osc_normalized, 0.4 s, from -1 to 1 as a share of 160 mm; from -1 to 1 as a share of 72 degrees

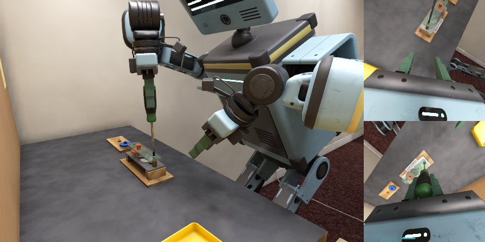R 486 76 223, -1 1 -100, 34 94 0, 29. L 409 210 125, 32 -58 -75, -87 -49 1, 50. Base. Camera 658 642 322, -41 -88 -25, -91 42 -2

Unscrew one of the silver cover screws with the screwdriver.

[0.000, -0.001, 0.001, 0.000, 0.000, 0.622, 0.99, 0.000, 0.000, 0.000, 0.000, 0.000, 0.000, 0.08, 0.000, 0.000, 0.000]
